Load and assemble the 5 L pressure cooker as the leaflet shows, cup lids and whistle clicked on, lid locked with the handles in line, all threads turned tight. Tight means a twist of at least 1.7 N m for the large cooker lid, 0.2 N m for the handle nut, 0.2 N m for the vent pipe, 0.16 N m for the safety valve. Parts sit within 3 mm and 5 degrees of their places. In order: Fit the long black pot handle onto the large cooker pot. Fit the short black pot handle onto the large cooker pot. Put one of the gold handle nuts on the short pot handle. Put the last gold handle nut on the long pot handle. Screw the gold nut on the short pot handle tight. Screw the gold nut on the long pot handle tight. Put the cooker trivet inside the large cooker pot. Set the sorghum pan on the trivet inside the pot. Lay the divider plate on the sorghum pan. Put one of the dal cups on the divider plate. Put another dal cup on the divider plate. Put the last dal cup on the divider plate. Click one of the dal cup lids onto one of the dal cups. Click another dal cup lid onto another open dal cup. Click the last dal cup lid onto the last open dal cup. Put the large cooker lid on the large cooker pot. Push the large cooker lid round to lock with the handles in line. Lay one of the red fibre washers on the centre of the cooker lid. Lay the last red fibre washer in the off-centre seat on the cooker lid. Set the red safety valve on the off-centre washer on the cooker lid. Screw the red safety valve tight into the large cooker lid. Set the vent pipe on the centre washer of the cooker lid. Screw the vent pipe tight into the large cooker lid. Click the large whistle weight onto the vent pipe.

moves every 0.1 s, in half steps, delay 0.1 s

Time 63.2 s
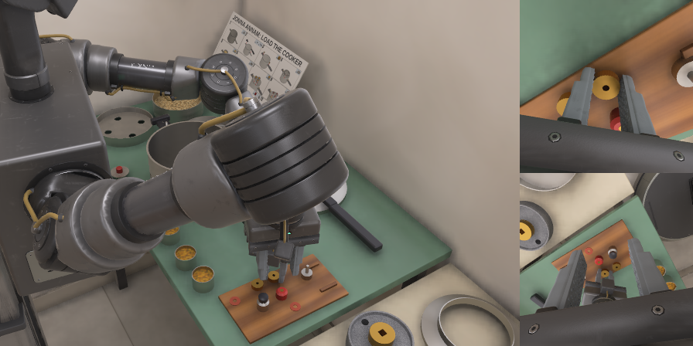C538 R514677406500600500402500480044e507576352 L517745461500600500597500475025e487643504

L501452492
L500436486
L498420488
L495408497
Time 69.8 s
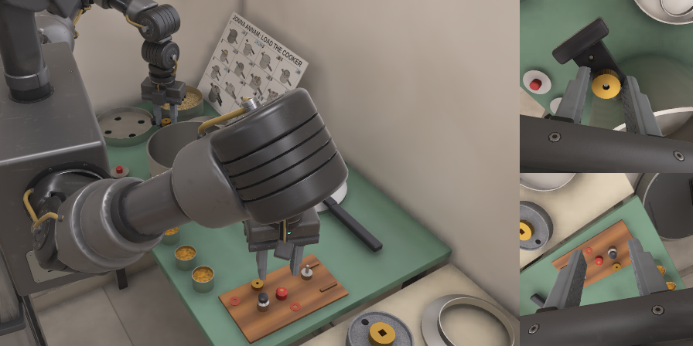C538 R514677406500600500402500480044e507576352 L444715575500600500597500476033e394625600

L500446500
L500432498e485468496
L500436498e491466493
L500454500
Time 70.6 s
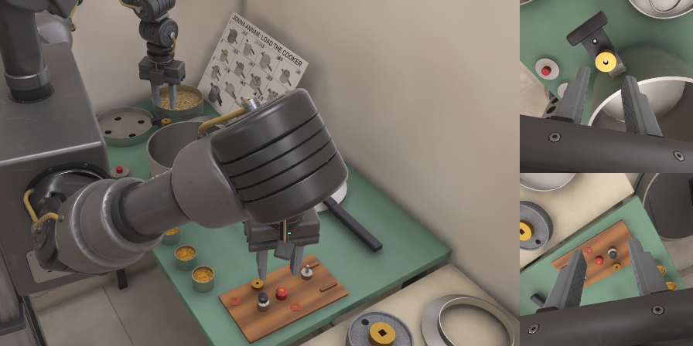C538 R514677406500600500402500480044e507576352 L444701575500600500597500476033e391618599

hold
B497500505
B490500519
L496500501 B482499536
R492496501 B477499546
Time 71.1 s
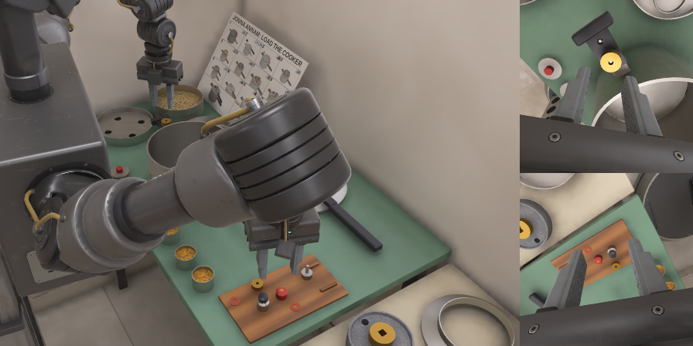C538 R514678408500600500402500478044e507576353 L441701575500600500598500478033e387618598

B478499541
B486500526
hold
R514506498 L514500500
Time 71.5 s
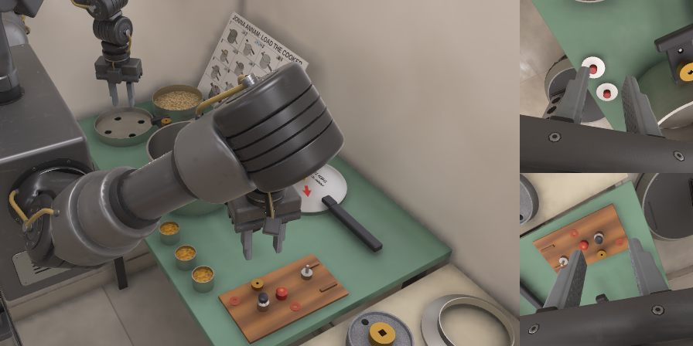C538 R507676417501600500406501467044e509575363 L415701575501600500599499489033e360618592

hold
R500500500
hold
hold
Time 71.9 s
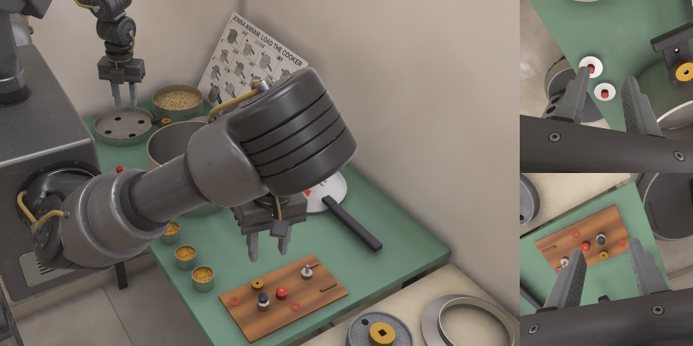C538 R510678417500600500405500467044e509576362 L418701575500600500599500489033e361618592

hold
hold
hold
hold
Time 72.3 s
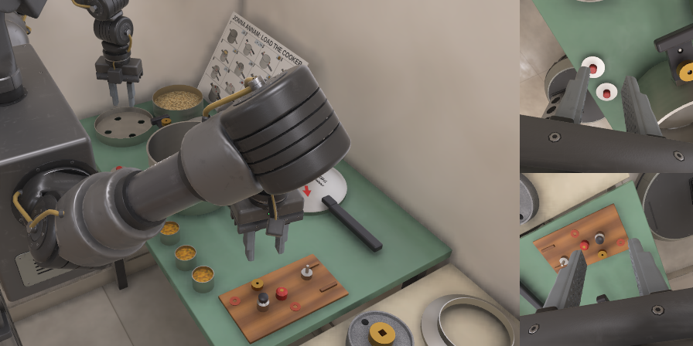C538 R509677417500600500406500467044e509576363 L417701575500600500599500489033e361618592

hold
R498504502500490500500e510512500 L502500500500492500500
R501510508500478500494e525528502 L510500500500480500500
R501522516500458500500e542548509 L520498501500462500500
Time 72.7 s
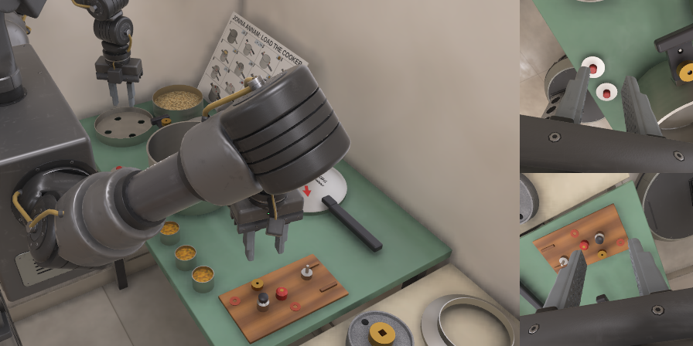C538 R508678417500600500407500463044e511578363 L417701575500600500600500493033e361618592

R502530522500440500500e552560520 L528498499500444500503
R499540529500420500500 L535498500500426500500
R499544533500410500500 L538498500500416500500
R498548535500404498500 L543498501500410500500
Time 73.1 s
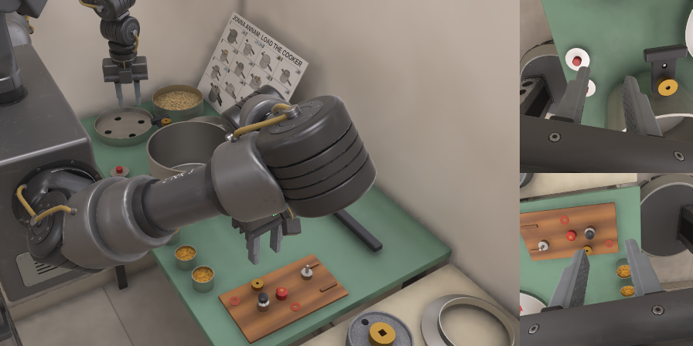C538 R509684422500600500431500428038e520588369 L422701575500600500595500532036e368616592

R498546535500404498500 L542500499500408500500e546486498
R498546535500402500500 L543500501500406500500
R500546535500402500500e523530551 L542502499500406500500
R500546535502402500500e520530549 L542504499500408500500
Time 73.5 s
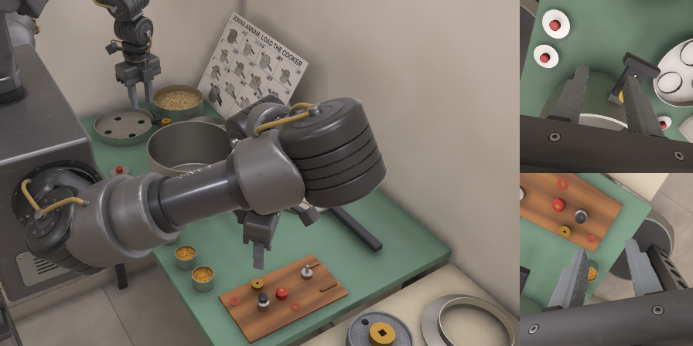C538 R508692428500600500481500402038e524592377 L430701575500600500564500577036e375614592

R498548535502402500500e519532552 L542506499500408498500
R498548535500402500500e518534550 L540508499500406498500
R497548533500402500500e515538552 L540512499500408500500
R497546533500404500500e514536548 L533516501500418500500
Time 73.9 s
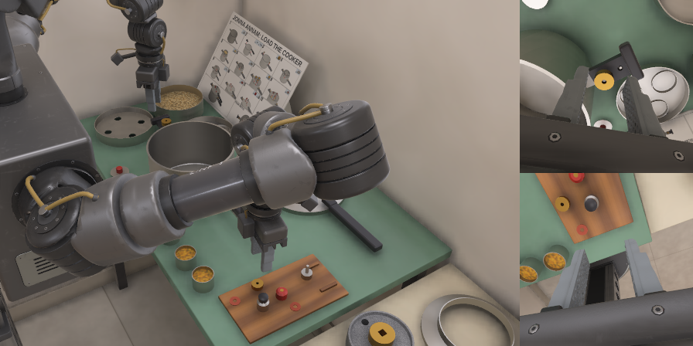C538 R508701435500600500546500411038e528599387 L438702575500600500507500600036e383614592

R499548533500402500500e512536547 L524518500500430500500
R499548533502402500500e508538547 L514516500500448500500
R497548533502402500500 L506512501500468500500
R497546533502402500500 L502506500500484498500
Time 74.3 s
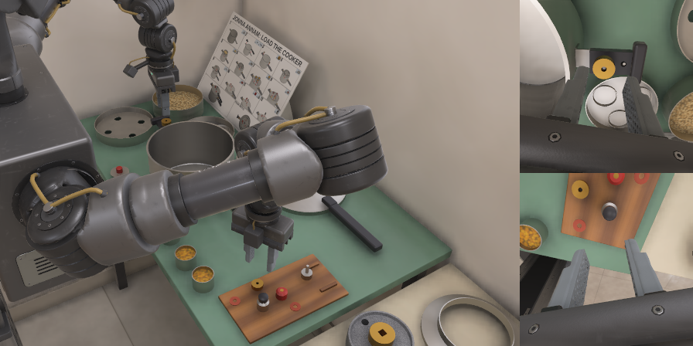C538 R508711441500600500590500457038e531606397 L443705575500600500460500592036e389616591

R497548533500402500500
R499548533500402498500e508556537
R499550531500402498500
R499550529500402500500
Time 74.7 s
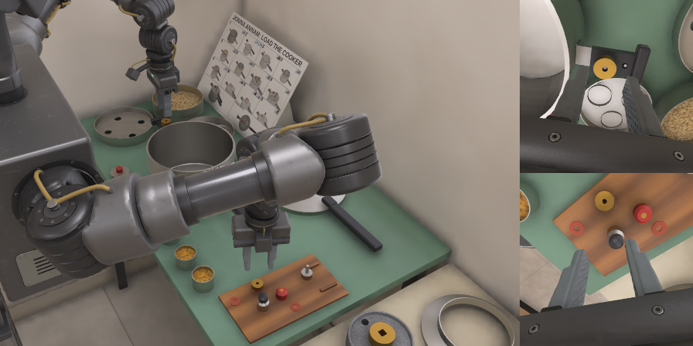C538 R508720448500600500598500522038e532615405 L444706575500600500453500588036e389616592

R499550529500402500500
R498546525500410500500
R497542521502422500500
R500530512502444500500e503536506
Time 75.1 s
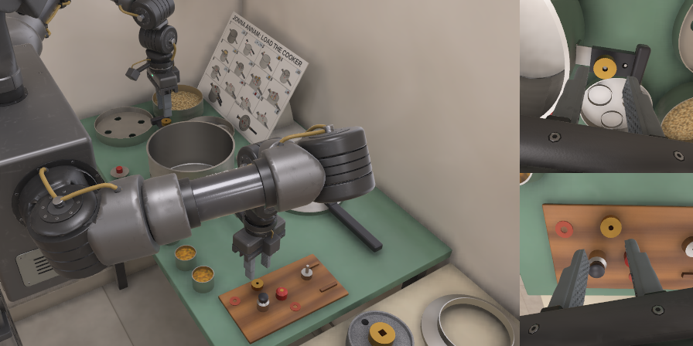C538 R507730453500600499565500576038e532623412 L444706575500600500453500588036e389616592

R501520504500464500500e502532502
R500508500500482500500
hold
hold
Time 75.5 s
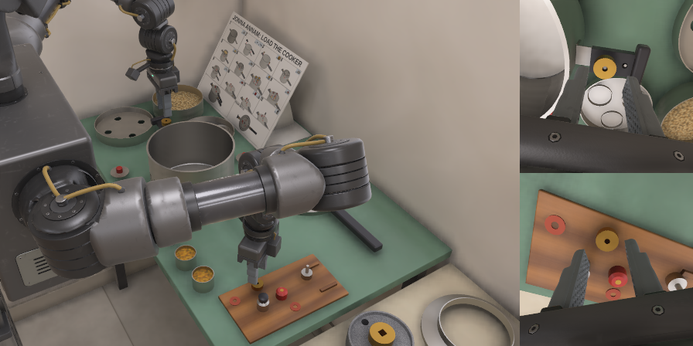C538 R507734455500600500541500591038e533629413 L444706575500600500453500589036e389616592

R500500500
hold
R502506500
R502516500
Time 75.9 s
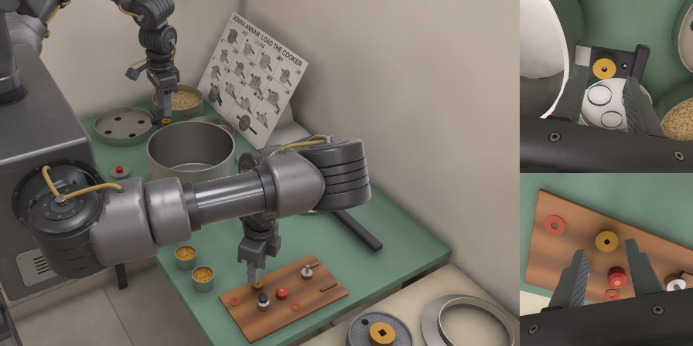C538 R507734455500600500541500591038e533629413 L443706575500600500453500589036e389616592

R500528500
R500540500
R500542500
R502538500
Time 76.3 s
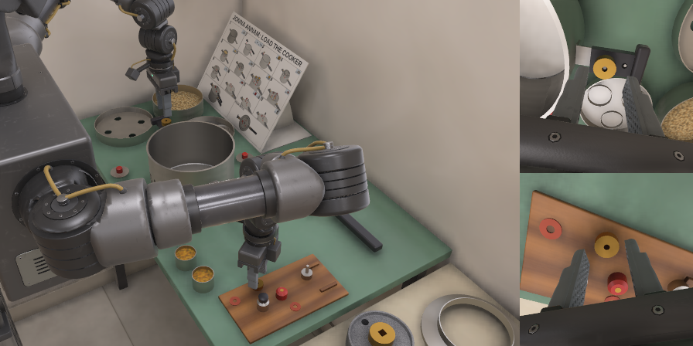C538 R508739455500600500541500591038e533633413 L443706575500600500453500589036e389616592

R500524500
R500512500
hold
hold
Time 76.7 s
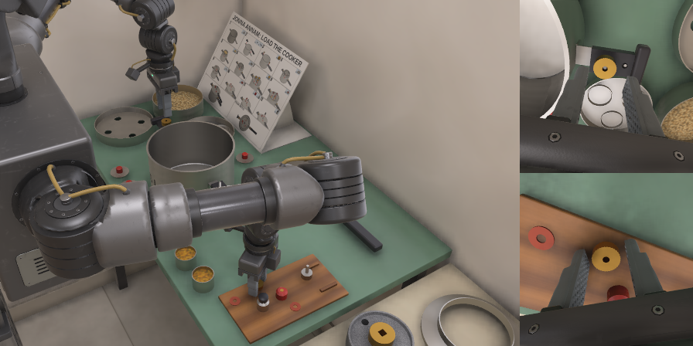C538 R508745455500600500541500591038e533637414 L444706575500600500453500589036e389616592

R500500500500500500482
hold
hold
hold
hold
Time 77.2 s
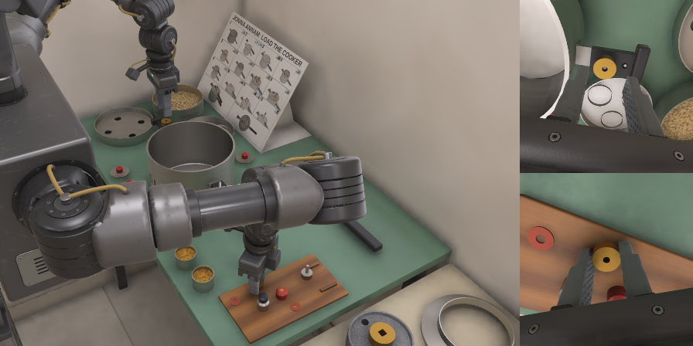C538 R508745455500600500541500591026e533637414 L444706575500600500453500589036e389616592

R500498500500500500493
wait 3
R500486500
R500470500
R498438502
R497412505
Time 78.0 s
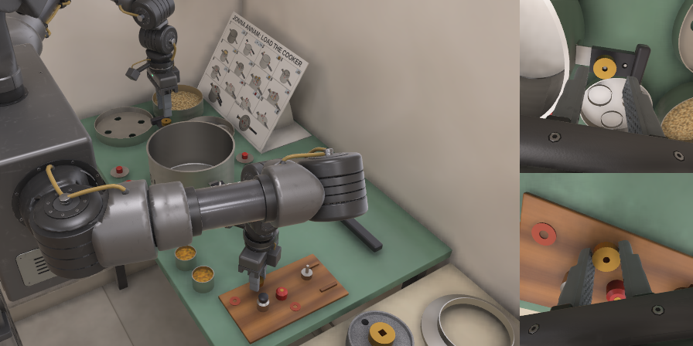C538 R508739455500600500541500591026e533633413 L444706575500600500453500589036e389616592

R492390515
R488380528498498500500e483402509
R481382546498490500500e472402527
R476388563500482500500e464410540
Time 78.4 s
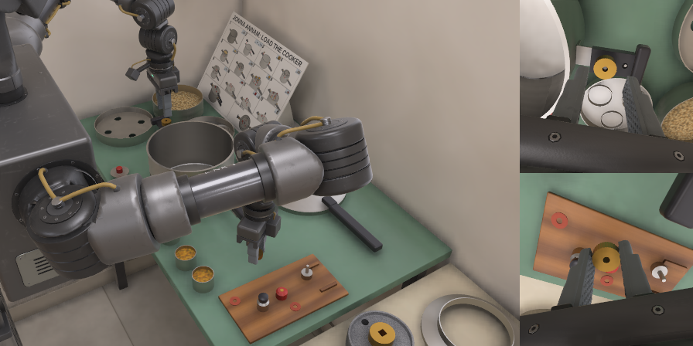C538 R506717460500600500539500592026e530615415 L444706575500600500453500589036e389616592

R469406582500476500500e459432557
R465426597500476500500e452448575
R459450610500476500500e444468592
R455468619500476500500e439482599
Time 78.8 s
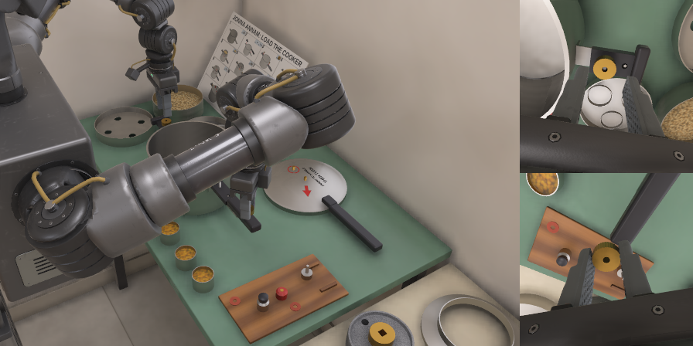C538 R500703475500600500526500597026e524606423 L443706575500600500453500589036e389616592

R453492621500476500500e436502604
R455508619500476500500e434516602
R459526610502478500500e436528594
R465536593502482500500e440534581
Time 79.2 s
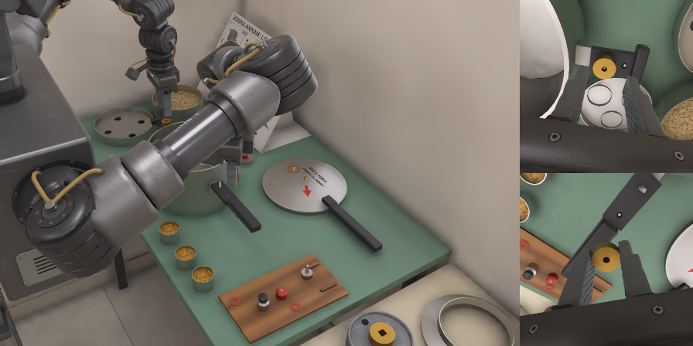C538 R491702501500600499508501600026e508606448 L443706575500600500453500589036e389616592

R478536562502486500500
R487530535502490500500
R496518513
R500508502
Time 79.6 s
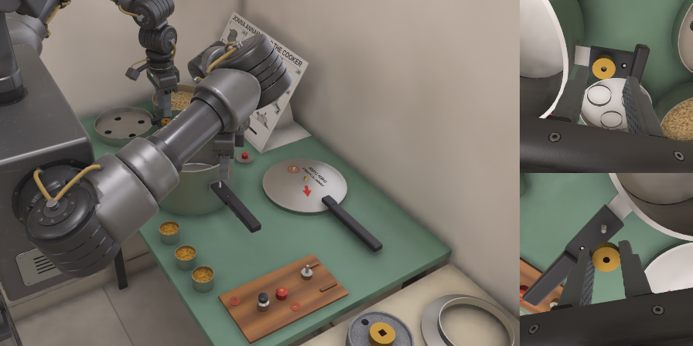C538 R487708510500600500501500600026e502610456 L443706575500600500453501589036e389616592

hold
hold
hold
R492506499 L500512500
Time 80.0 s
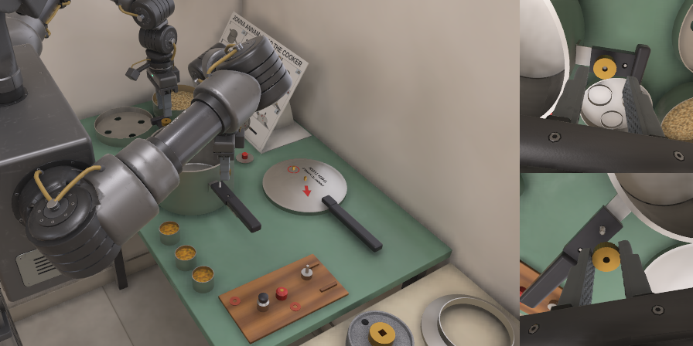C538 R488708510500600500501500600026e502611456 L444706575500600500453500589036e389616592

R486514498 L502524498502500502500
R481520497 L502536498
R486522498 L502540500
R491520497 L502536500
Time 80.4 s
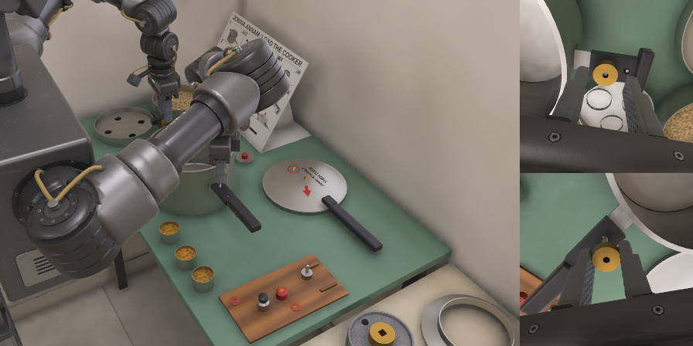C538 R485711510500600500501500600026e502613457 L444711574500600501453499588036e391618592

R498518498 L500530500
hold
hold
hold
